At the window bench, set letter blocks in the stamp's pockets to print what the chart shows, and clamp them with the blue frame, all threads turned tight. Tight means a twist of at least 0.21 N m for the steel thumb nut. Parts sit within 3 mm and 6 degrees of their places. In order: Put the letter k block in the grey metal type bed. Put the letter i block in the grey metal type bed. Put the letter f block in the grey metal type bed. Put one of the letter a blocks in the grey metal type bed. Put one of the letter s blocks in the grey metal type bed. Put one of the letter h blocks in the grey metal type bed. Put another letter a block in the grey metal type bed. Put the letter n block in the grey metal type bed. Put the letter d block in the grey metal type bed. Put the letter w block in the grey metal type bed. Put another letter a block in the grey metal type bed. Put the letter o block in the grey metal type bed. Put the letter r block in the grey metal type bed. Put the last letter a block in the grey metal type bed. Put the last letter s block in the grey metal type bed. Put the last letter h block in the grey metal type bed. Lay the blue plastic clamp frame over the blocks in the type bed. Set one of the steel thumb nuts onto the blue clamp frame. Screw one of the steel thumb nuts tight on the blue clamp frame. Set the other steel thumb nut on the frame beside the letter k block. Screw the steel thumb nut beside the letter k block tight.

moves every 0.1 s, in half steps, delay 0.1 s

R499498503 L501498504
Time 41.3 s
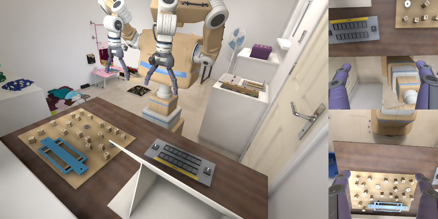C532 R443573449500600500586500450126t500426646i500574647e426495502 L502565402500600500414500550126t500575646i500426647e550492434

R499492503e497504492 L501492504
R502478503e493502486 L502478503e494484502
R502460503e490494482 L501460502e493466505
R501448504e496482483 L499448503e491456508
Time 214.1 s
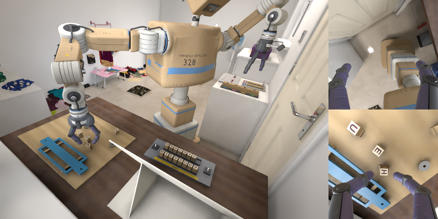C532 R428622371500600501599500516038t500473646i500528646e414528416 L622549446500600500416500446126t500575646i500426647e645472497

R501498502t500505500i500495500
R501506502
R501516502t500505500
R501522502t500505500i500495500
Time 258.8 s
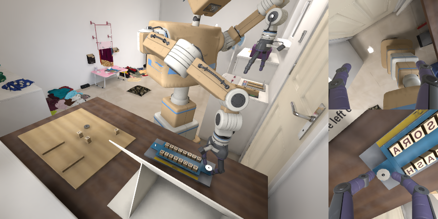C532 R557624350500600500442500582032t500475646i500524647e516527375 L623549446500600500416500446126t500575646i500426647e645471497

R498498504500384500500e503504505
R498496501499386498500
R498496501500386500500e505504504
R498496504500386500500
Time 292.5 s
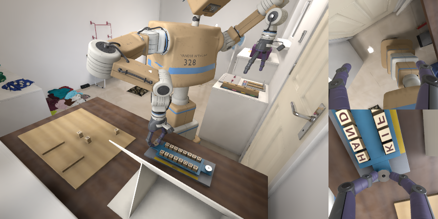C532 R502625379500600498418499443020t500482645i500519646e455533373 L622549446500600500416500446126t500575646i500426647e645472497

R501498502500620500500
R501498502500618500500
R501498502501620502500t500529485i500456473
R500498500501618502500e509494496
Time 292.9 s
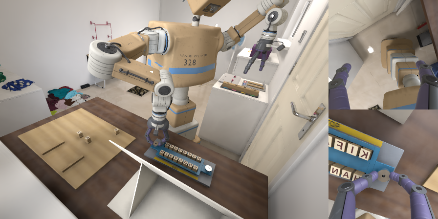C532 R502625379499600499403499524020t500482645i500519646e456533372 L622549446500600500416500446126t500575646i500426647e645472497

R500500500498622501500
R500498500498622501500e508492497
R501498502500620500500
R501500502500618500500
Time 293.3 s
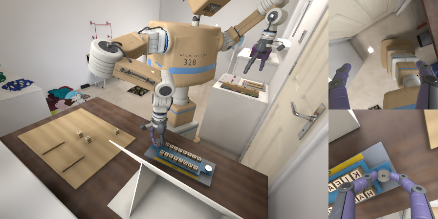C532 R502625379498600501464499593020t500482645i500519646e457532372 L622549446500600500416500446126t500575646i500426647e645472497

R500498500500620500500
R498498501500622500500
R499498503500618500500e497502502
R499498503500618500500
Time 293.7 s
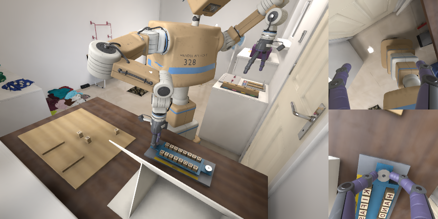C532 R502625379499600502537499593020t500482645i500519646e456533373 L622549446500600500416500446126t500575646i500426647e645472497

R499498503500620500500
R499500503500620500500
R501498502500618500500
R501498502500620500500e498502501
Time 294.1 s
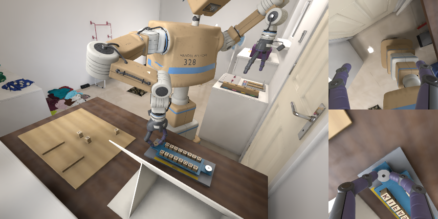C532 R502625379501600502597499523020t500482645i500519646e454534374 L622549446500600500416500446126t500575646i500426647e645472497

R501500502500618500500
R501498502500618500500
R501498502500620500500
R501498502500614500500e502498499
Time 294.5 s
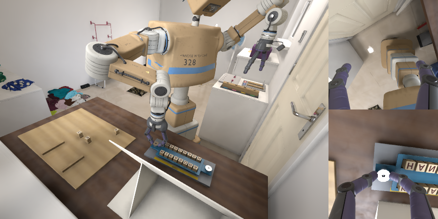C532 R502625379502600501582499443020t500482645i500518646e453535374 L622549446500600500416500446126t500575646i500426647e645472497

R501498502500574500500
R501498502500528500500
hold
hold
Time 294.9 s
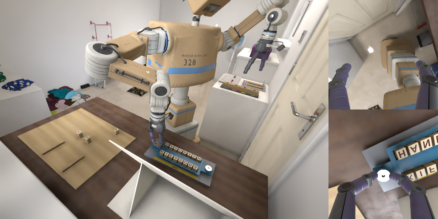C532 R502625379502600500559499419020t500482645i500518646e453534374 L622549446500600500416500446126t500575646i500426647e645472497

Rt500523490i500465482
R503496501501498502500t500508497i500487495
R503494501t500499500i500501500
R501492502500494500500t500497500i500503500
R501492502500476500500t500497499i500504500
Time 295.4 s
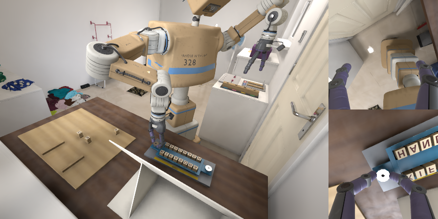C532 R502625379501600501560500420024t500479646i500520646e454534374 L622549446500600500416500446126t500575646i500426647e645472497

R501492502500454500500i500503500
R501494502500424500500
R499496503500400500500
R499496503498386501500i500501500
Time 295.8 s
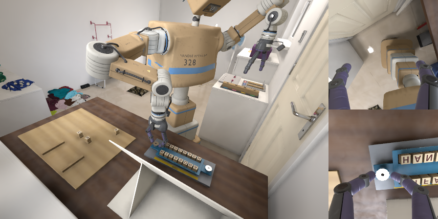C532 R502624379501600502591500459030t500477645i500523646e454534373 L622549446500600500416500446126t500575646i500426647e645472497

R499496503498384501500t500499501
R499496503500384500500i500501500e509492496
R499498503500386500500t500499501
R501498502499386498500t500499500
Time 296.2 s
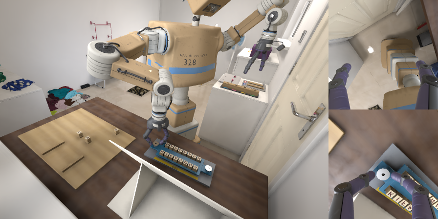C532 R502624379499600501592500539032t500476646i500524646e455533373 L622549446500600500416500446126t500575646i500426647e645471497

R499498503500384500500
R499496503500384500500
R499496503500382500500e505492497
R499498503499382498500
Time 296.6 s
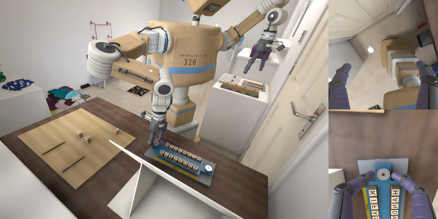C532 R502624379499600501533500594032t500475646i500524646e456532373 L622549446500600500416500446126t500575646i500426647e645472497

R501498502499386498500
R501498502500384500500
R499496503500386500500
R499496503500384500500e503492498
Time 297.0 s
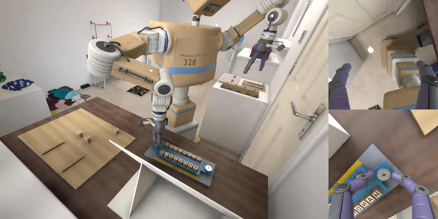C532 R502624379499600500453499588032t500475646i500524646e456532373 L622549446500600500416500446126t500575646i500426647e645472497

R499496503499384498500
R501496502499382498500
R501498502500386500500
R499498503500386500500
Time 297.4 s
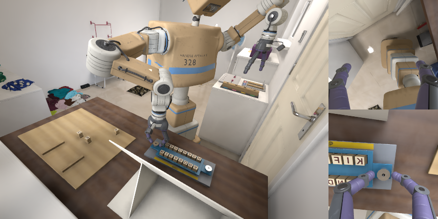C532 R502624379500600500403500526032t500475646i500524646e456531373 L622549446500600500416500446126t500575646i500426647e645472497

R499498503500384500500e506494498
R499496503500384500500
R501496502500384500500
R501498502500384500500
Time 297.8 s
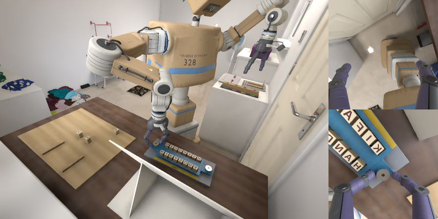C532 R502624379500600500411500455032t500475646i500524646e456530372 L622549446500600500416500446126t500575646i500426647e645472497

R499500503500392500500
R499502503500422500500
R499502503500456500500
R501502502
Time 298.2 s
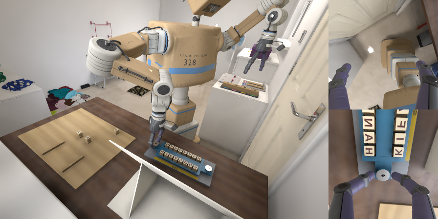C532 R502625379500600500456500410032t500475646i500524646e456531372 L622549446500600500416500446126t500575646i500426647e645472497

R501500502500496500500e508494497
hold
hold
hold
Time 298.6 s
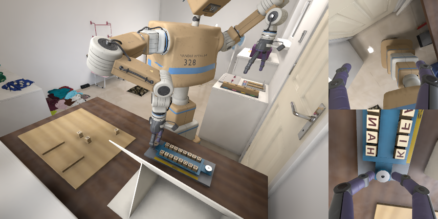C532 R502625379500600500459500409032t500475646i500524646e457530372 L622549446500600500416500446126t500575646i500426647e645472497

hold
hold
R499496503
R498496504
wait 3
R501498502500496500500t500505500i500496500
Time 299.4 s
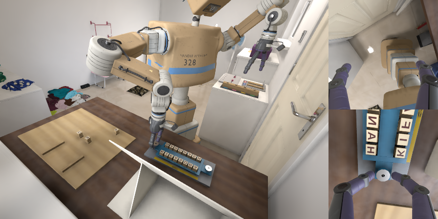C532 R502625379500600500459500409032t500475646i500524646e456530372 L622549446500600500416500446126t500575646i500426647e645472497

R501498502500492500500
Rt500505500i500496500
R499496503t500499500i500496500
Rt500499500i500496500
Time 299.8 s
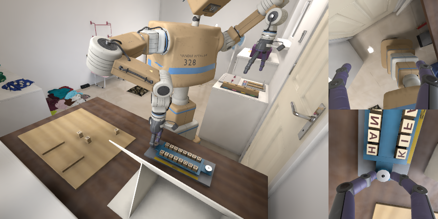C532 R502625379500600500463500407025t500479646i500520647e456530372 L622549446500600500416500446126t500575646i500426647e645472497

R499496503500506500500t500512496i500484494
R499498503500524500500t500524490i500469484
R499498503500546500500t500532483i500458473
R499496503500578500500t500530484i500459474
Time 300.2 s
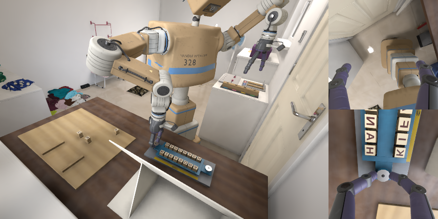C532 R502625379500600500452500412021t500481645i500518646e456530372 L622549446500600500416500446126t500575646i500426647e645472497

R501496502500602500500t500530484i500459474
R501496502500614500500
R499496503498620501500e502502499
R499496503498620501500
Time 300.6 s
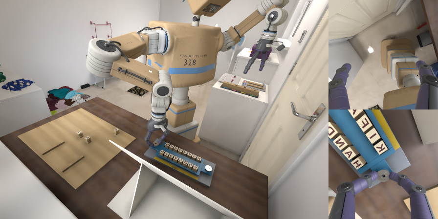C532 R502625379500600501406500465020t500481645i500518646e455531373 L622549446500600500416500446126t500575646i500426647e645472497

R499496503500618500500
R499496503500620500500e500502500
R499496503500618500500
R499496503500618500500
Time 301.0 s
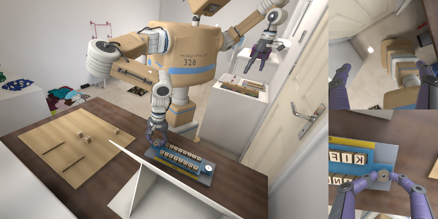C532 R502625379500600500417500556020t500481645i500518646e455532373 L622549446500600500416500446126t500575646i500426647e645472497

R499496503500618500500
R499496503501618502500e508496497
R499496503501618502500
R499496503500618500500
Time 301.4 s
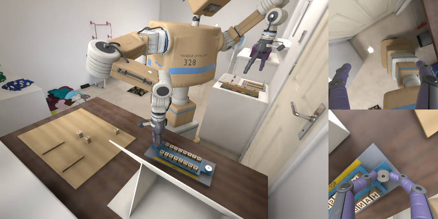C532 R502625379500600500476500597020t500481645i500518646e455532373 L622549446500600500416500446126t500575646i500426647e645472497

R499496503498620501500
R499496503500618500500
R499496503500618500500
R499496503500618500500
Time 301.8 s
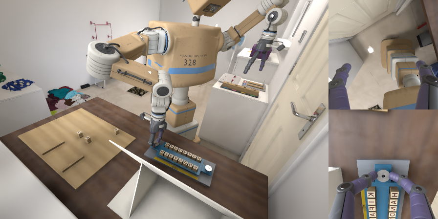C532 R502625379500600500565500576020t500482645i500518646e454534373 L622549446500600500416500446126t500575646i500426647e645472497

R499496503501618502500e508496497
R499496503500618500500
R499496503500620500500
R499496503500620500500
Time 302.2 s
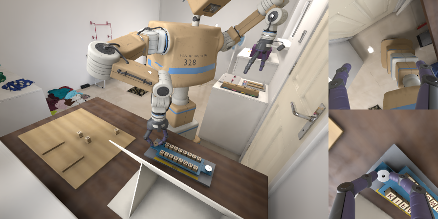C532 R502625379500600500600500502020t500482645i500518646e455534373 L622549446500600500416500446126t500575646i500426647e645472497

R499496503500620500500
R499496503500616500500e508490497
R499496503500612500500
R501496502500572500500
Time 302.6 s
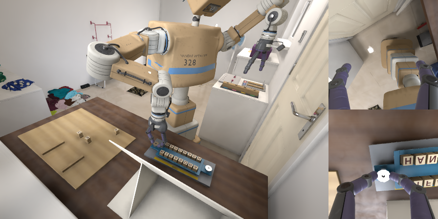C532 R502626379500600500569500427020t500482645i500518646e455533373 L622549446500600500416500446126t500575646i500426647e645472497

R499496503500528500500
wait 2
Rt500523490i500467483
R501494502t500508497i500488496
R501492502t500499500i500501500
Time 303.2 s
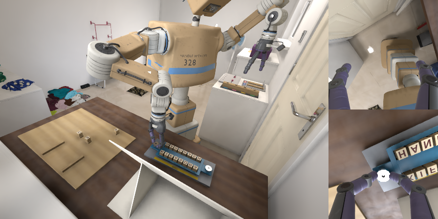C532 R502625379500600500559500419021t500481645i500519646e455533373 L622549446500600500416500446126t500575646i500426647e645472497

R501492502500494500500t500497500i500503500
R499490503500476500500t500497500i500503500
R499492503500454500500
R501494502500424500500e503494498
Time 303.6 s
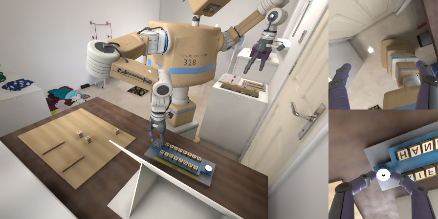C532 R502624379500600500572500431028t500477645i500522646e454533373 L622549446500600500416500446126t500575646i500426647e645472497

R501496502500400500500i500501500
R501496502500390500500t500499500
R499498503500386500500i500501500e508494497
R499498503500384500500t500498500i500501500
